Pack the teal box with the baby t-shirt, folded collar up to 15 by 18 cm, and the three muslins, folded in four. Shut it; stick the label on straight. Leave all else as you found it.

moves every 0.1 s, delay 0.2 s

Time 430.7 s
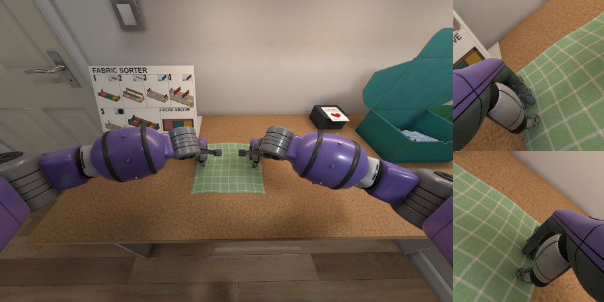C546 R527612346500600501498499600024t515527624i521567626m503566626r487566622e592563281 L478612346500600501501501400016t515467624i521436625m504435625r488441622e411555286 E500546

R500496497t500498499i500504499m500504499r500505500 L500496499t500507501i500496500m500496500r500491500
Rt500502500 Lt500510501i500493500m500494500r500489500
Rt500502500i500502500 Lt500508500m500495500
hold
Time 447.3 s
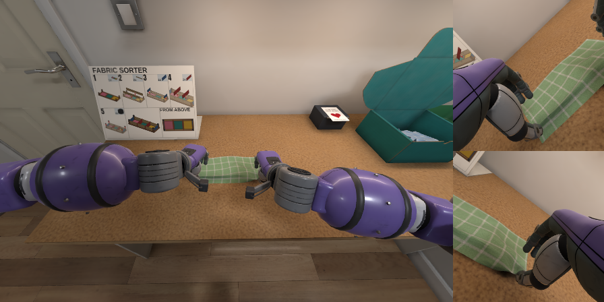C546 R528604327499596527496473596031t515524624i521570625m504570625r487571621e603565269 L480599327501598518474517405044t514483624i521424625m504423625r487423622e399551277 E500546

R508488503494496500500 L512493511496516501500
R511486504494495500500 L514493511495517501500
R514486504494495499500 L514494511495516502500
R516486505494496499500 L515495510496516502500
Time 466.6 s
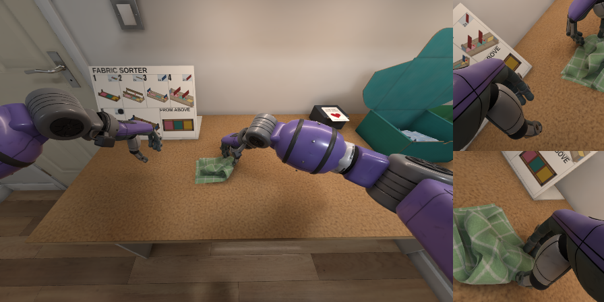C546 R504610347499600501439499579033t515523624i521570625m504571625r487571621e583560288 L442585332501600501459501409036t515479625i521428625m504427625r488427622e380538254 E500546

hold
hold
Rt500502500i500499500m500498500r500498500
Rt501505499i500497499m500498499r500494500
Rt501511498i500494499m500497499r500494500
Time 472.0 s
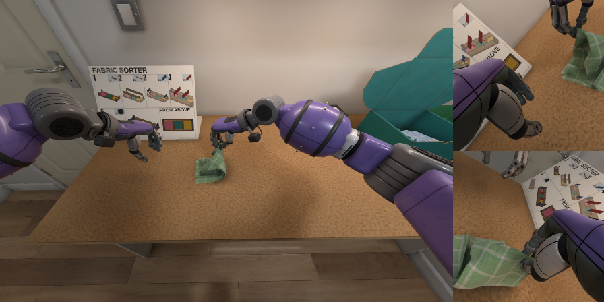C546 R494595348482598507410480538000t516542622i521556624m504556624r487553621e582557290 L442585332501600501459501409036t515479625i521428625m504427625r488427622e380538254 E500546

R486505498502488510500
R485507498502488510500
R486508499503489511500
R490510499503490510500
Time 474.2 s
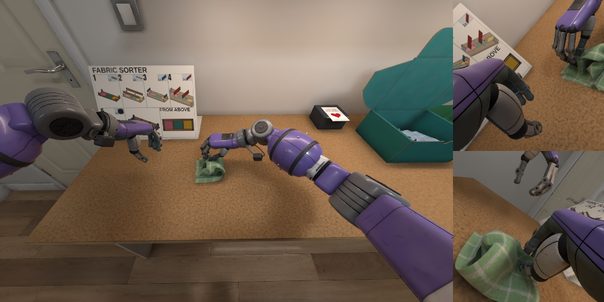C546 R484608346453588503412453506008t515536624i521559625m504560625r487560621e570573286 L442585332501600501459501409036t515479625i521428625m504427625r488427622e380538254 E500546

R497498500t500493500i500507500m500506500r500507500
R497498500t500498500i500502500m500502500r500502500
R497498500t500493500i500507500m500507500r500507500
R497499500t500498500i500502500m500502500r500502500
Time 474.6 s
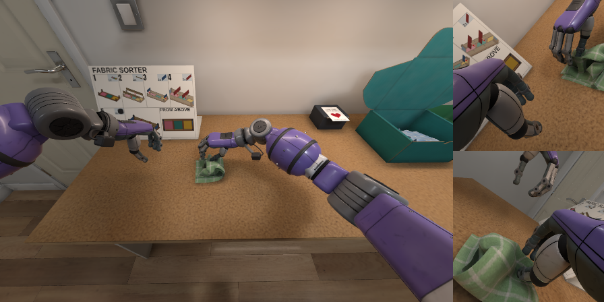C546 R483607346453588503412453506022t515528624i521566625m504566625r487566621e569573287 L442585332501600501459501409036t515479625i521428625m504427625r488427622e380538254 E500546

R497499500t500494500i500506500m500506500r500506500
R497499500
Rt500496500
R500498501500500499500t500501500i500498500m500498500r500499500
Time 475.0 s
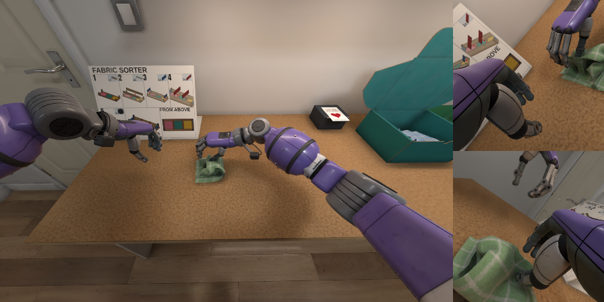C546 R481607346453588503412453506033t515523624i521571625m504571625r487571621e569572287 L442585332501600501459501409036t515479625i521428625m504427625r488427622e380538254 E500546

R500491502500502496500t500506500i500498500m500498500r500494500 L503501500
R499483503499503492500t500502500i500499500m500498500r500498500 L506502500e501498503
R501478502498506490500t500503500i500499500m500499500r500497500 L509503499
R505478501498509489500t500498500r500502500 L510503499
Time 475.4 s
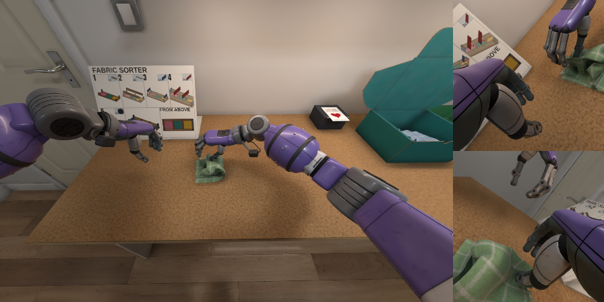C546 R481604347457590504410457508031t515525624i521571625m504571625r487570621e569571288 L443585332501600501459501409036t515479625i521428625m504427625r488427622e381538254 E500546

R511480500497512489500r500501500 L511503498
R517482499497513490500 L511502499501499500500
R523485498497514490500e523476501 L512502499
R526487498497514490500e523477499 L512502499500499500500
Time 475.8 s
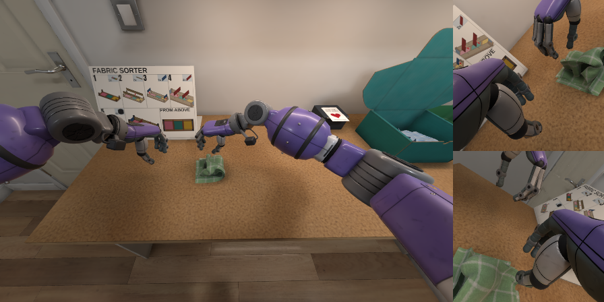C546 R485596347472596506407472522031t515523624i521570625m504570625r487571621e574562292 L447587331501600501459501409036t515479625i521428625m504427625r488427622e382539256 E500546

R528487497497514492500e523480496 L512502499500499500500
R529489495497514494500 L511501499500499500500
R534489493497516495500 L512501499500499500500
R538490490497516496500 L512502499500499500500
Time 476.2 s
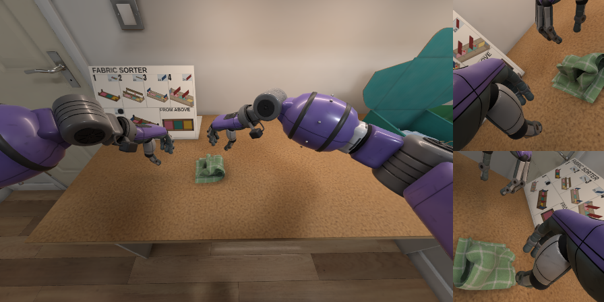C546 R496590346486599506410484542032t515523624i521570625m504570625r487571621e583552291 L452588331501600502461502408036t515479625i521428625m504427625r488427622e383540259 E500546

R541490487496516497500 L512502499500499500500
R543491486496516497500 L512502499500499500500
R545491486497517497500 L511502499500498500500
R546491485497517497500 L511502499
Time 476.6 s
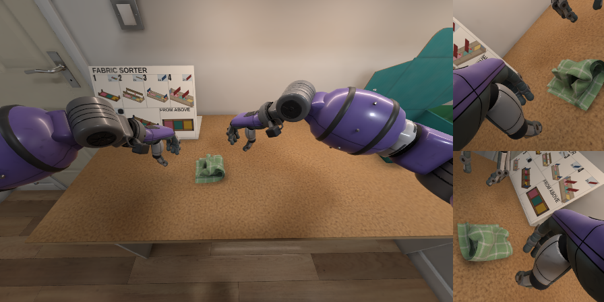C546 R513586342493600504422492562032t515523624i521570625m504570625r487571621e596548285 L457588330501600502462502407036t515479625i521428625m504427625r488427622e385542263 E500546

R545491486497516497500e527487474 L511503499500499500500
R545490488498515497500e525486473 L511503499500499500500
R544490490498514498500e523487472 L511504498500499500500
R544490491499514499500 L511504498500498500500
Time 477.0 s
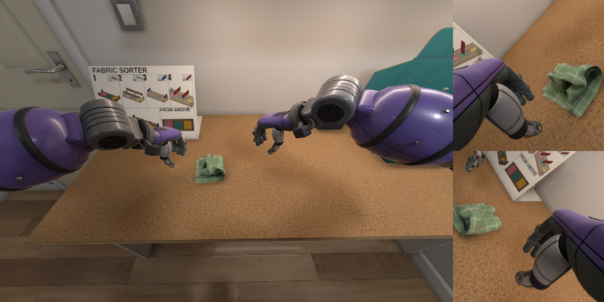C546 R533582336498600502440497580032t515523624i521570625m504570625r487571621e608543274 L462589330501600502464502407036t515479625i521428625m504427625r488427622e388544266 E500546

R545490492499514500500 L511505498
R545490492499513500500 L510505499500499500500
R536491494500510500500 L508505499500499500500
R523494496500507499500 L505503500
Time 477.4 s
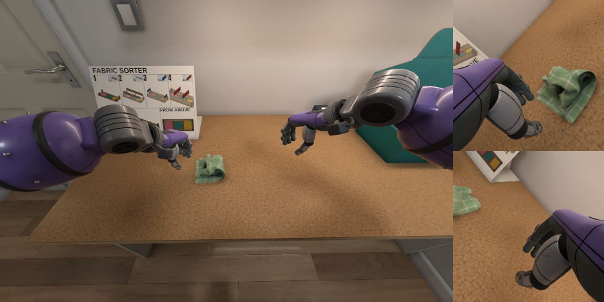C546 R552578332499600501457498590032t515523624i521570625m504570625r487571621e617539261 L466591329501600502466502406036t515479625i521428625m504427625r488427622e390546269 E500546

R512497498 L503502500
R504499500
hold
hold
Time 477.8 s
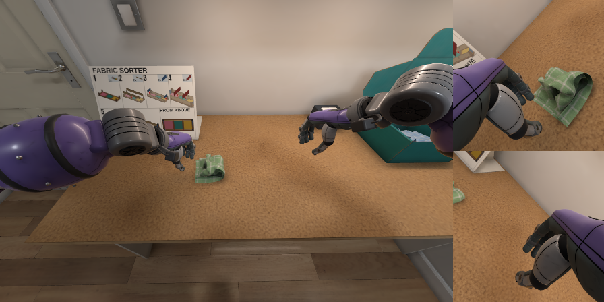C546 R561576330500600501465499594032t515523624i521570625m504570625r487571621e621536253 L468593329501600502467502406036t515479625i521428625m504427625r488427622e392547271 E500546

L501504503499497497500t500496500i500503500m500503500r500503500
L502509507499494494500i500502500m500501500r500504500e502503501
R500500500 L504514511498491491500t501491498i500504499m500502499
L504515513498489490500t500499500i500501500m499500500
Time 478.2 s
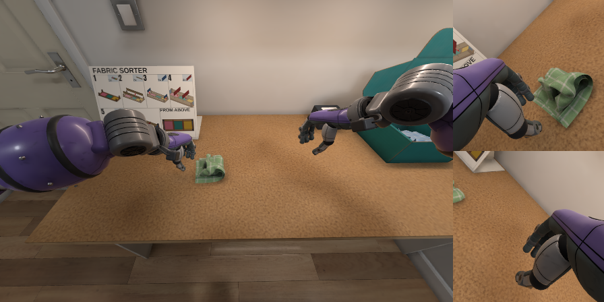C546 R561576331500600501465499594032t515523624i521570625m504570625r487571621e621536253 L469594330504600501470502405033t515477625i521430625m504429625r488428622e392547271 E500546

L504518514498488489500t500496499i500503500m500502500
L504518514498489488500t500503501i500500501m500501501
L505518514498489488500t500498500i500501500m500501500
L505517514498489489500t500502501i500499500m500501500
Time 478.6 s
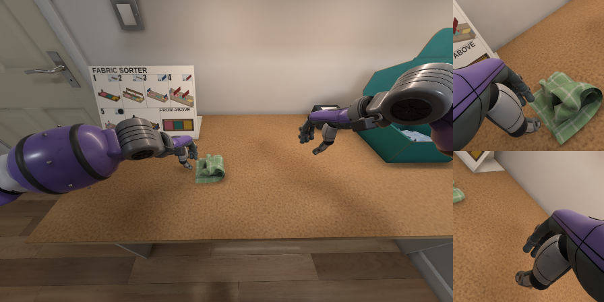C546 R561576331500600501465499594032t515523624i521570625m504570625r487571621e621536253 L471600335518598499485502401026t515472624i521432625m504430625r488431622e394551271 E500546

L504514511498491491500
L502510507499493494500m500501500
L501505504500496497500t500501500
hold
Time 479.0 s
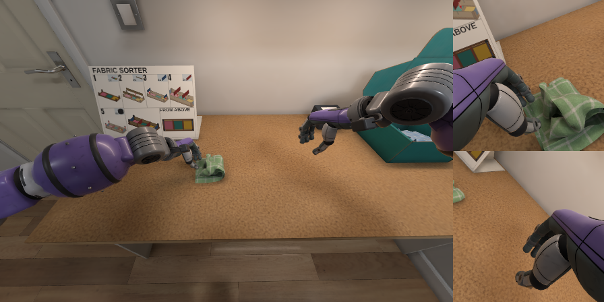C546 R561576331500600501465499594032t515523624i521570625m504570625r487571621e621536253 L473607341533595500499500400027t515474625i521432625m504431625r488431622e396557271 E500546

hold
hold
L502501499500500503500
L504502499500500507500
L507502498500500511500
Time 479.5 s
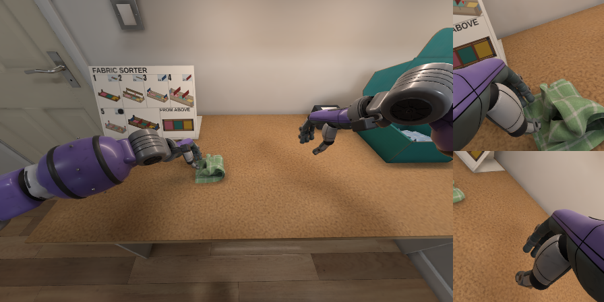C546 R561576331500600501465499594032t515523624i521570625m504570625r487571621e621536253 L474607341534594501502500400028t515475625i521431626m504432625r488431622e396558271 E500546

L509503498500500513500e516498517
L510503499500500514500
L510502499500500514500
L510502499499500515500
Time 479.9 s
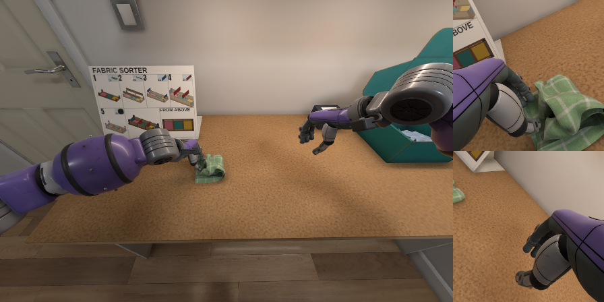C546 R561576331500600501465499594032t515523624i521570625m504570625r487571621e621536253 L476609341521598501502500400028t515475625i521431626m504432625r488431622e401559276 E500546

L510502500499500514500
L508502500500500511500
L506501499500500508500t500498500i500502500m500502500r500502500
L503501499t500494499i500503500m500501500r500506500
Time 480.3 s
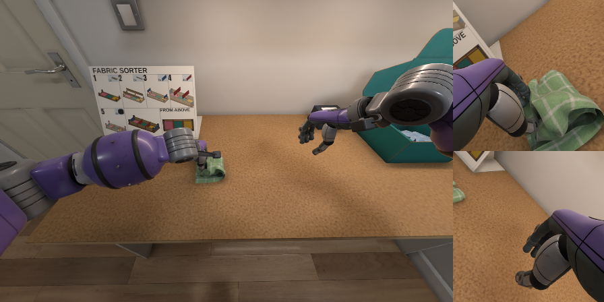C546 R561576331500600501465499594032t515523624i521570625m504570625r487571621e621536253 L479610341500600500502500400028t515475625i521431626m504432625r488431622e410559284 E500546

L501500498t501488497i500506498m500503499r500506500
L500501498t501485496i500508498m500504499r500505500
L500500498
L500500498r500502500
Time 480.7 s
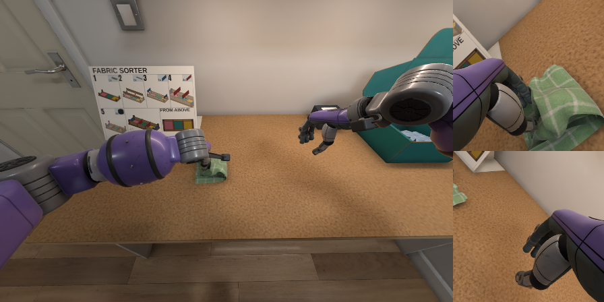C546 R561576331500600501465499594032t515523624i521570625m504570625r487571621e621536253 L480610340493600500502500400020t515469624i521435625m504433625r488436622e414559286 E500546

L500500497t500497500i499503500m500502500r500502500
L500500497t500498500m500502500r500502500
L500500498t500498500i500503500m500503500r500502500
L500500498t500497499i500503499m500503499r500503500
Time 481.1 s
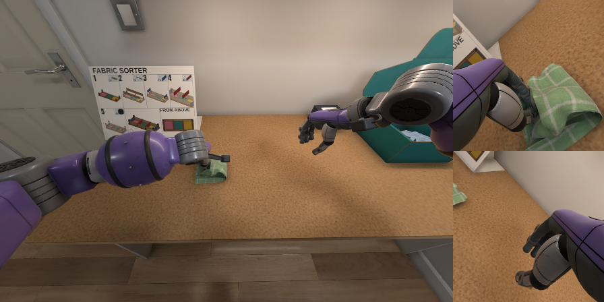C546 R561576331500600501465499594032t515523624i521570625m504570625r487571621e621536253 L480610339493600500502500400003t516458621i521441624m504437624r488439622e413559286 E500546

L500500498t500497499i500503499r500503500
Lt500497499m500502500
hold
Lt499507504i500499502m500501502
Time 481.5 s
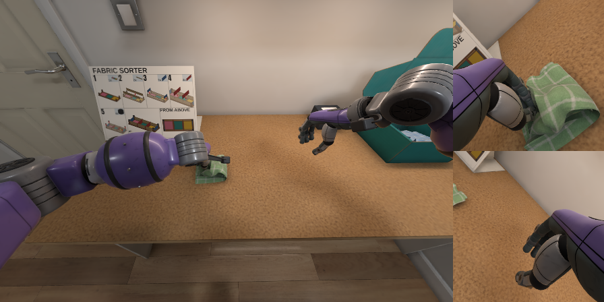C546 R561576331500600501465499594032t515523624i521570625m504570625r487571621e621536253 L480610338493600500502500400000t516456621i521444623m504440623r488442622e413559285 E500546

Lm500502501
Lt499507503i500497502m500499501r500501500
Lt500496499i500502499m500502499r500504500
Lt501488496i500506498m500504499r500505500
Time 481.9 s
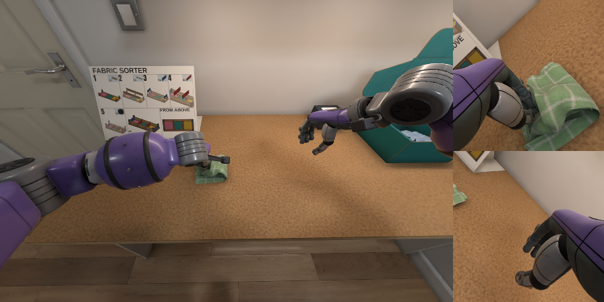C546 R561576331500600501465499594032t515523624i521570625m504570625r487571621e621536253 L480610338493600500502500400004t515462624i521443625m504442625r488443622e413559285 E500546

Lt502486495i500508497
Lm500503499
Lt500505502i500499501m500500501r500502500
Lt500503502i500502501m500503501r500505500
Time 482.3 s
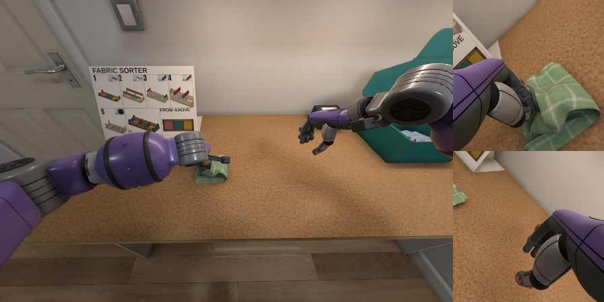C546 R561576331500600501465499594032t515523624i521570625m504570625r487571621e621536253 L480610338493600500502500400000t515454622i521445624m504446624r488448622e413559285 E500546

Lt500502502
Lt500498501i500505500m500505500
Lt500496500i500506499m500505500
Lt500495500i500506499m500505500
Lt500496499i500503499m500501499
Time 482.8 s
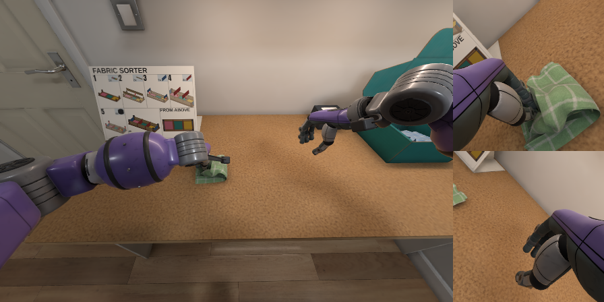C546 R561576331500600501465499594032t515523624i521570625m504570625r487571621e621536253 L480610338493600500502500400000t515458624i521446626m504449625r488453622e413559285 E500546

Lt501490497i499507498m500503498
Lt502484494i499510496m501505497
Lt502482494i499510496
Lt502483494
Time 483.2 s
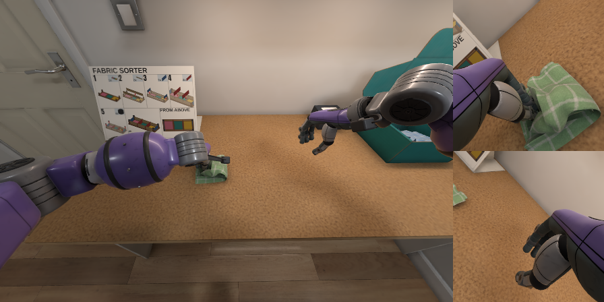C546 R561576331500600501465499594032t515523624i521570625m504570625r487571621e621536253 L480610338493600500502500400000t514458625i521449626m504451625r488453622e413559285 E500546

hold
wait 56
L499495499500500496500t502486495i498509497m500504498r500499500
L498489499500500493500t501493497i499505498m500501499r500498500
L497488498t501505499i500496499m500493500r500492500
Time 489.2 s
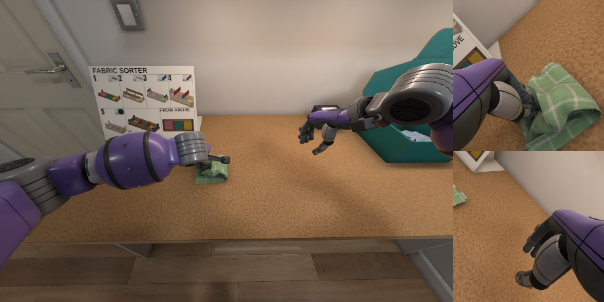C546 R561576331500600501465499594032t515523624i521570625m504570625r487571621e621536253 L480610338493600500502500400000t515456625i522449626m504451625r488453622e413559285 E500546

L499489496t501502500i500500499m500497500r500495500
L500492495t500507500i500494500m500493500r500492500
L501495494t500503500i500498500m500497500r500497500
L500498493t500508500i500493500m500493500r500492500
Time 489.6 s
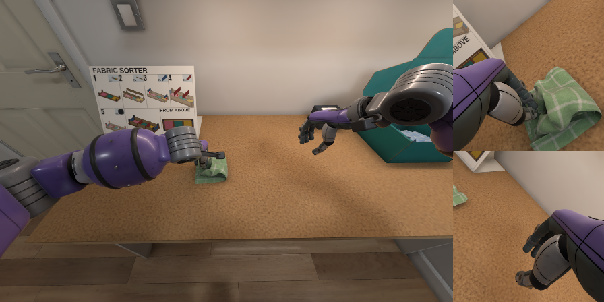C546 R561576331500600501465499594032t515523624i521570625m504570625r487571621e621536253 L480606337500600500502500400000t515459624i521447625m504447625r488447622e410558284 E500546

L500500493t500502500i500499500m500498500r500498500
L500502494t500506500i500494500m500494500r500494500
L501503496t500502500i500498500m500498500r500498500
L501506497t500507500i500493500m500493500r500493500
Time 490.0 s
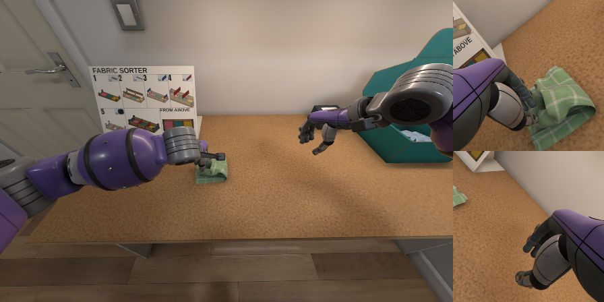C546 R561576331500600501465499594032t515523624i521570625m504570625r487571621e621536253 L480604334500600500502500400009t515465625i521441625m504441625r488440622e409558283 E500546

L502508497t500510500i500490500m500490500r500490500
L501509498
L500508500
L500506500r500499500
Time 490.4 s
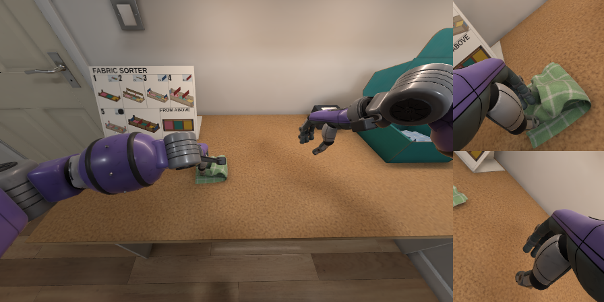C546 R561576331500600501465499594032t515523624i521570625m504570625r487571621e621536253 L481607333499600500502500400022t515472625i521435625m504434625r488433622e409559283 E500546

L500504500t500499500i500502500m500502500r500502500
L500502499
Lt501497500r500503500
L500500498t501496500i500501500r500506500
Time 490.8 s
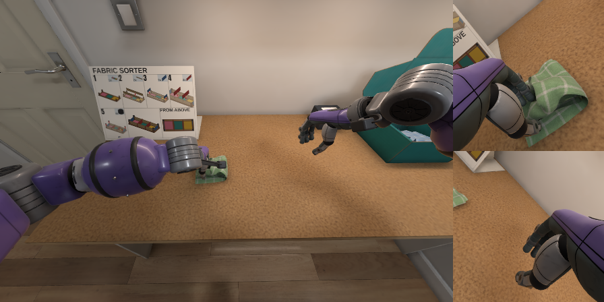C546 R561576331500600501465499594032t515523624i521570625m504570625r487571621e621536253 L481609333500600500502500400032t514477624i521430625m504429625r488429622e409560282 E500546

L500500497t501491498i499504499m500502499
L500500497t501486497i499508499m500504499r500504500
L500500498t501487496i500508498m500504499r500502500
L500500498m500504500r500502500
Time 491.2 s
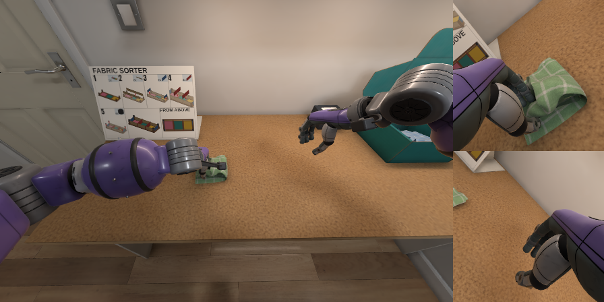C546 R561576331500600501465499594032t515523624i521570625m504570625r487571621e621536253 L481609332499600500502500400024t515472624i521433625m504432625r488435622e409561282 E500546

L500500498t500495499i500504499m500503500r500503500
L500500498
L500500498t500498500m500502499r500502500
L500500497t500497500i500503500m500503500r500503500
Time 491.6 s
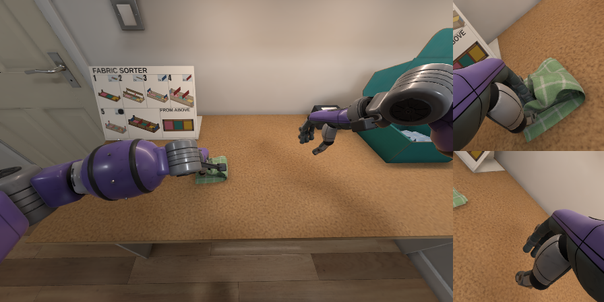C546 R561576331500600501465499594032t515523624i521570625m504570625r487571621e621536253 L481609331499600500502500400005t516459621i521441623m504437624r488438622e409561282 E500546

hold
Lt500497499m500502500r500502500
L500500499t500496499i500504499m500503500r500503500
hold
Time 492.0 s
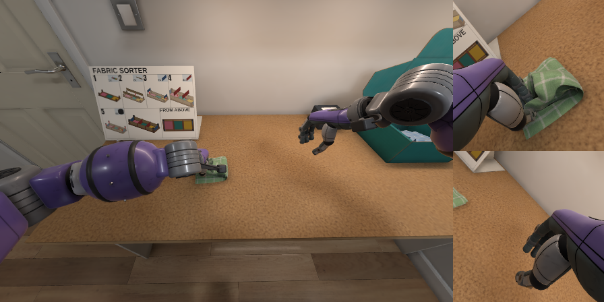C546 R561576331500600501465499594032t515523624i521570625m504570625r487571621e621536253 L481609330499600500502500400001t516457621i521442624m504440624r488441622e409561281 E500546

hold
Lt500495498i500505498m500502499r500501500
Lr500501500
Lm500502499
hold
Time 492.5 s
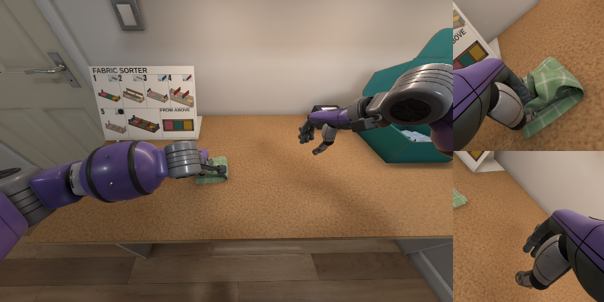C546 R561576331500600501465499594032t515523624i521570625m504570625r487571621e621536253 L481609330499600500502500400000t516457621i521443624m504442624r488445622e409561281 E500546

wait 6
L499498499e496496500
L497496498e494495499
L495494497e494495498
L494495497500500500500
L494496496
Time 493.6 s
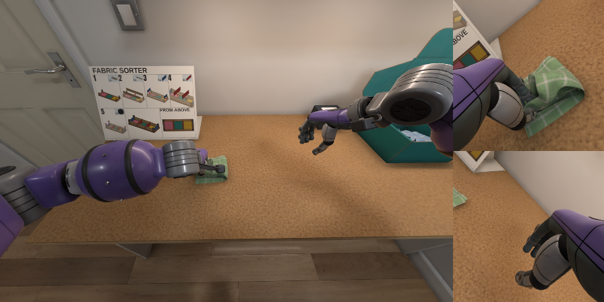C546 R561576331500600501465499594032t515523624i521570625m504570625r487571621e621536253 L480608329500600500502500400000t516457621i521443624m504442624r488445622e408560281 E500546

L494498495
L494499495
L493500494
L493501494
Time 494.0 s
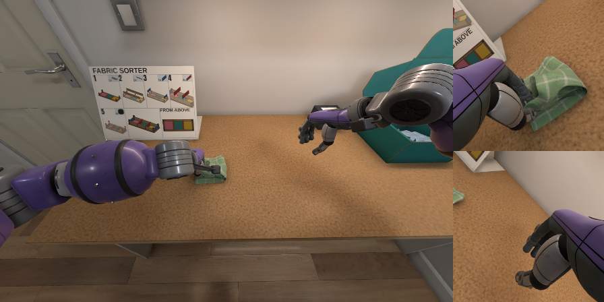C546 R561576331500600501465499594032t515523624i521570625m504570625r487571621e621536253 L477607327500600500502500400000t516457621i521443624m504442624r488445622e405559280 E500546

L494502494
L495502494
L497502496
L498501498
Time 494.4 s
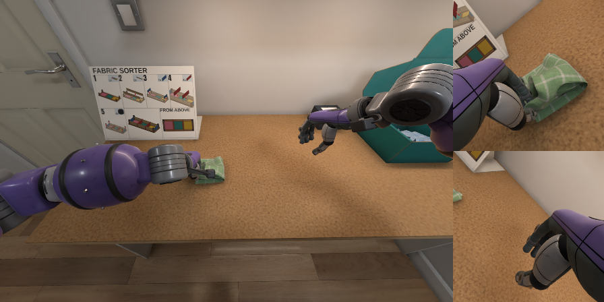C546 R561576331500600501465499594032t515523624i521570625m504570625r487571621e621536253 L475607325500600500502500400000t516457621i521443624m504442624r488445622e403559277 E500546

hold
hold
hold
L501502500
L501504499
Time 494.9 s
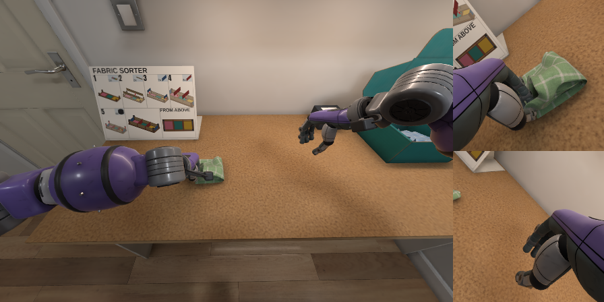C546 R561576331500600501465499594032t515523624i521570625m504570625r487571621e621536253 L474608324500600500502500400000t516457621i521443624m504442624r488445622e402559276 E500546

L501505499
L501504500i499505499
L500503501t500499500i499503500m500501500r500498500
Lt499506502i500498501m500497501r500494500
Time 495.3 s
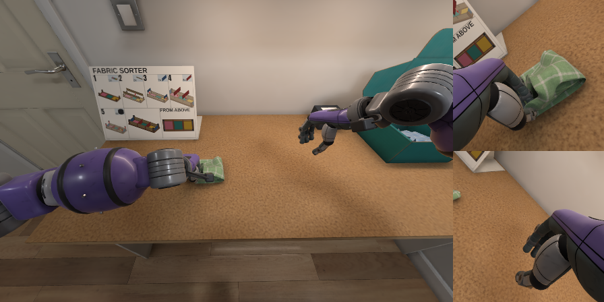C546 R561576331500600501465499594032t515523624i521570625m504570625r487571621e621536253 L474609324500600500502500400000t516457621i521443624m504442624r488445622e402560276 E500546

L500500501t499514503i500492501m500493501r500490500
L500500502t499510503i500495501m500496501r500495500
Lt500511501i500492500m500493500r500493500
L500499502t500503500i500498500m500499500r500498500
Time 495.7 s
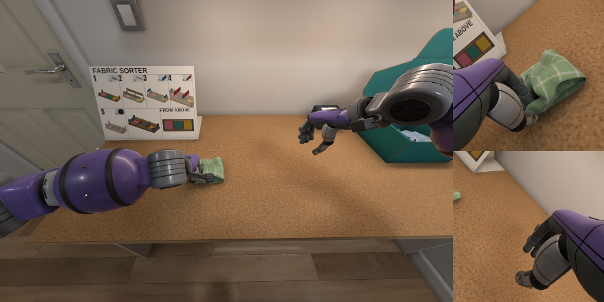C546 R561576331500600501465499594032t515523624i521570625m504570625r487571621e621536253 L474610324500600500502500400013t515466624i521438625m504437625r488437622e402560276 E500546

L498493502t500507500i500494500m500494500r500493500
L495487502500501500500i500495500
L493485503500505500500
L493486505500510500500
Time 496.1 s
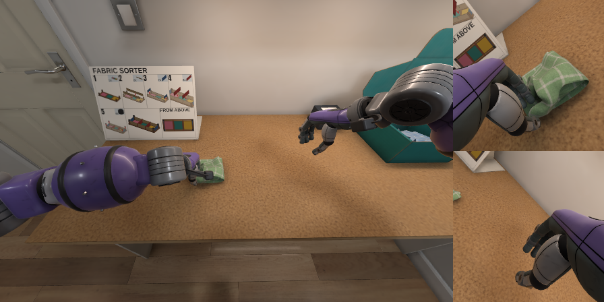C546 R561576331500600501465499594032t515523624i521570625m504570625r487571621e621536253 L474608325500600500501500400026t515473625i521433625m504432625r488432622e402559276 E500546

L494489506500514500500e486484494
L494491506500516500500
L494492506500517500500
L494494506500517499500
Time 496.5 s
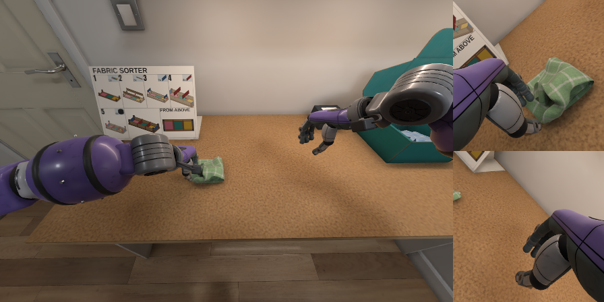C546 R561576331500600501465499594032t515523624i521570625m504570625r487571621e621536253 L471602327500600500486500401031t515476625i521429625m504430625r488429622e397554274 E500546

L495496507500517499500
L496496507500517500500
L498497507500516500500
L498498507500516500500
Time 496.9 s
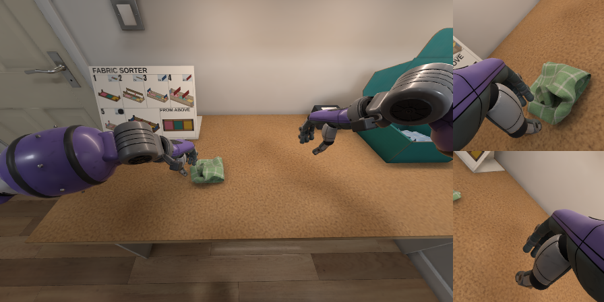C546 R561576331500600501465499594032t515523624i521570625m504570625r487571621e621536253 L469600330500600500461500408031t515476625i521429625m504430625r488429622e393549271 E500546

L498498507500516500500
L498498507500517500500
L499498507500517500500
L499499507500517500500
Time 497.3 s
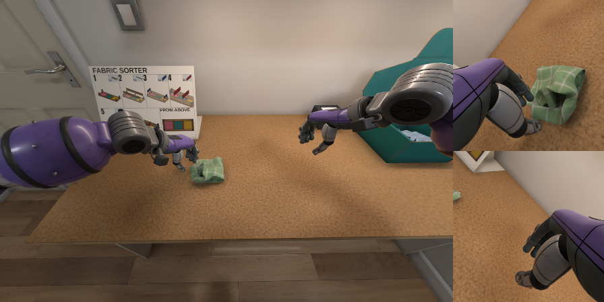C546 R561576331500600501465499594032t515523624i521570625m504570625r487571621e621536253 L468599333500600500441500419031t515476625i521429625m504430625r488429622e392547270 E500546

L500499507500517500500e503493506
L500499507500517500500e504494507
L501498508500517500500
L501499507500516500500
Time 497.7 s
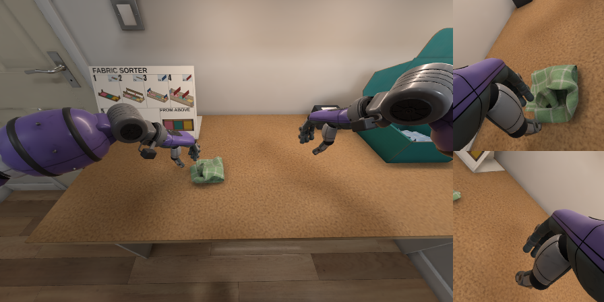C546 R561576331500600501465499594032t515523624i521570625m504570625r487571621e621536253 L468598336500600500423500437031t515476625i521429625m504430625r488429622e392545272 E500546

L501499505500513500500
L501500503500509500500
L501500502
hold
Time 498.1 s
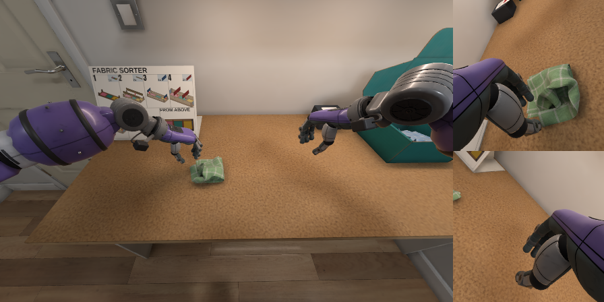C546 R561576331500600501465499594032t515523624i521570625m504570625r487571621e621536253 L468598338500600500411500454031t515476625i521429625m504430625r488429622e395545275 E500546

L500500500500500500500
hold
L500500500500499500500t500499500i500502500m500502500r500502500
L501501500500493500500
L502501499500487500500
L502500498501484500500t500499500
